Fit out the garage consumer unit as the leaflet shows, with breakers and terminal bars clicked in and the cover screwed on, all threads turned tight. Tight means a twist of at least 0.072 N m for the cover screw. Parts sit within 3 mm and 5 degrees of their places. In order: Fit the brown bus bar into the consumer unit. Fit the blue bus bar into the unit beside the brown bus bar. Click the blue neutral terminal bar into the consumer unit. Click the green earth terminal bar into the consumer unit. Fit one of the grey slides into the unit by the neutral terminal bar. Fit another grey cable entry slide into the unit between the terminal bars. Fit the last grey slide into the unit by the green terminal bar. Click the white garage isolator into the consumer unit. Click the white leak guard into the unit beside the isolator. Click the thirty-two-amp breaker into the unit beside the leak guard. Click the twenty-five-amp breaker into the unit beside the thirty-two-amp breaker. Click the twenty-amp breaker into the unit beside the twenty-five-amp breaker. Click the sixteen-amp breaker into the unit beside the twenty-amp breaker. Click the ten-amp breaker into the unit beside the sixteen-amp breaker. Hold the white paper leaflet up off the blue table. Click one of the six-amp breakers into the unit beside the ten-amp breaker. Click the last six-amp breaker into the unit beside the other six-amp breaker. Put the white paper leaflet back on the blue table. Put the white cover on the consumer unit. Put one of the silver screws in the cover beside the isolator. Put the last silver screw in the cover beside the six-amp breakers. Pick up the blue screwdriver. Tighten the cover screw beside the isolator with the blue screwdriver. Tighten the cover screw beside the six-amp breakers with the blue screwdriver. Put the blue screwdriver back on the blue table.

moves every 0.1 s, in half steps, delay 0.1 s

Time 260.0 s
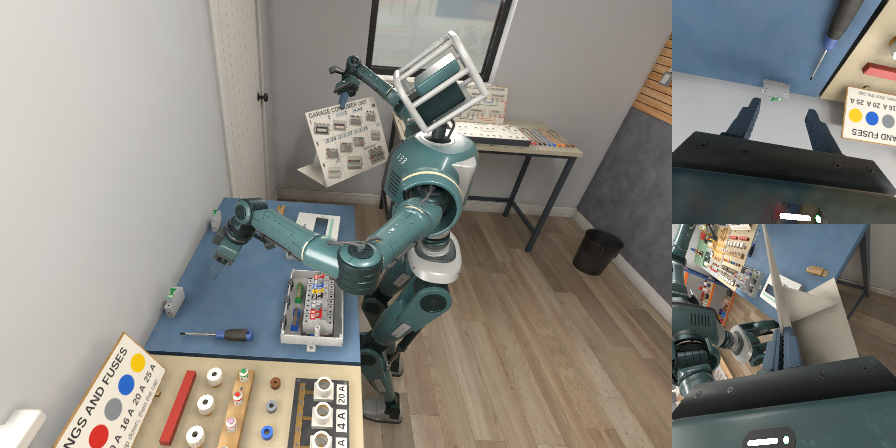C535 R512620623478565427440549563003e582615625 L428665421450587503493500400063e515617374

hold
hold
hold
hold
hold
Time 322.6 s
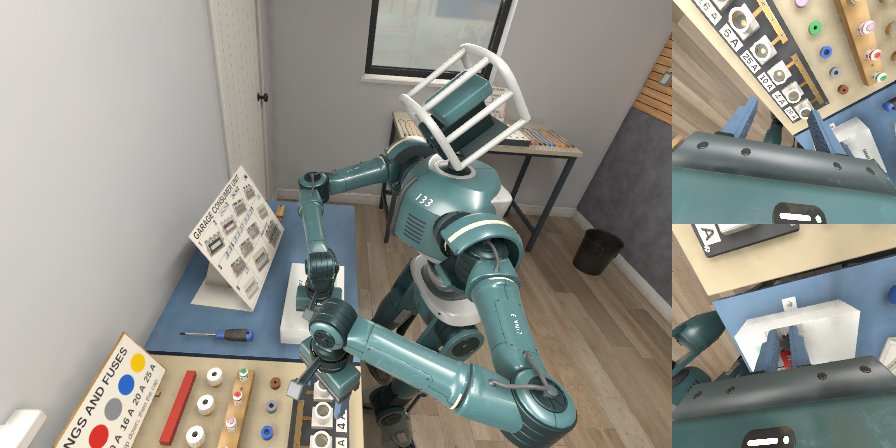C535 R499697399501600500400501502016e491632473 L503667335499600501435498576070e574621308

R500486500
R499468504500502500509
R495452519500508500500
R489440536500514500500
R482444566500524500500
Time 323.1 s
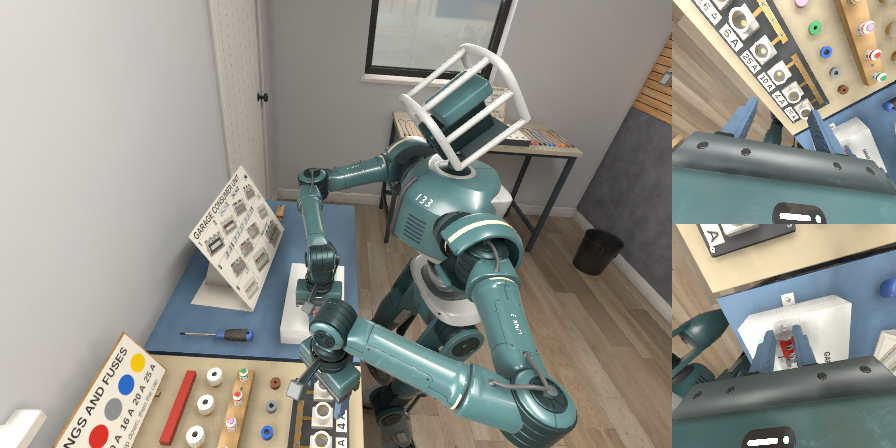C535 R498689402501600500400501506025e489627478 L503667335499600501435498576070e574621308

R477454590500532500500
R473470603500538500500
R472482607500540500500
R470492610502540500500
R470498610502540500500
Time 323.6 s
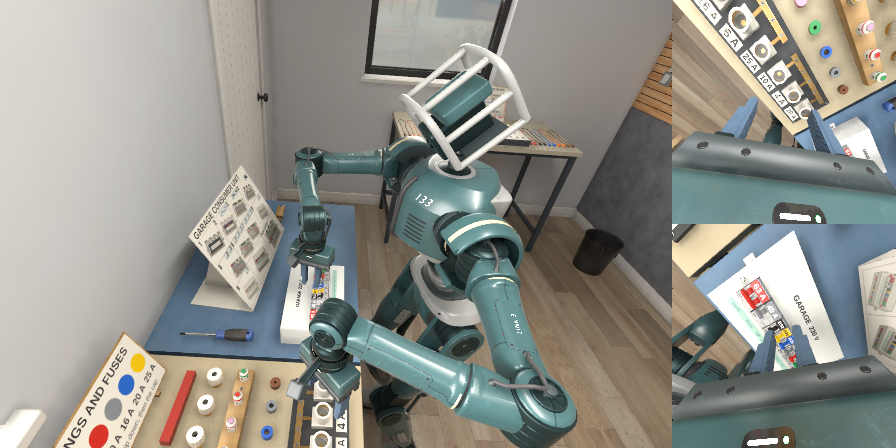C535 R491679428500600500408500538025e486623506 L503667335499600501435498576070e574621308

R470500608500540500500
R472500609500540500500
R472500609502542500500
R470500610502542500500
R472502607502540500500
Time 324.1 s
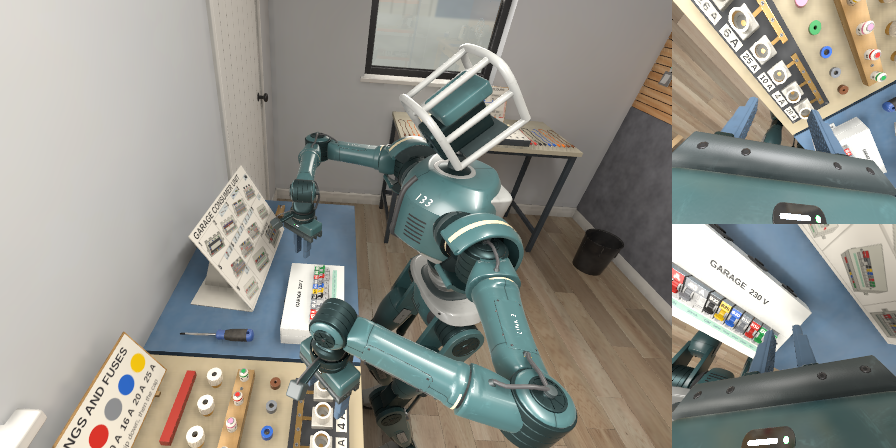C535 R482679458500600500430500571025e495623536 L503667335498600501435498576070e574621308

R472502607500540500500e555492583
R470500608500538500500e558486576
R470498610502540500500
R472500609502540500500
R472498609500540500500
